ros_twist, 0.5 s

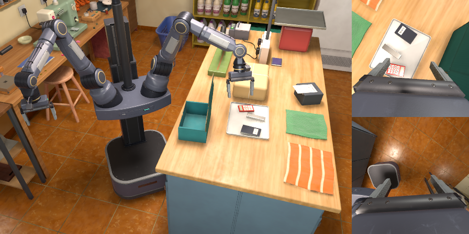R 328 -477 1005, 0 0 -100, 0 -100 0, 110. L 464 507 997, 42 -8 -91, -18 -98 0, 110. Base. Camera 1561 -210 1938, -72 24 -65, 33 95 -2

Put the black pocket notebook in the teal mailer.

right_twist: {linear: {x: 0.000, y: 0.000, z: 0.000}, angular: {x: 0.00, y: 0.00, z: 0.00}}
right_gripper: {position: 0.110}
left_twist: {linear: {x: 0.176, y: 0.008, z: -0.075}, angular: {x: -0.01, y: 0.01, z: -0.68}}
left_gripper: {position: 0.110}
cmd_vel: {linear: {x: 0.000, y: 0.000}, angular: {z: 0.000}}
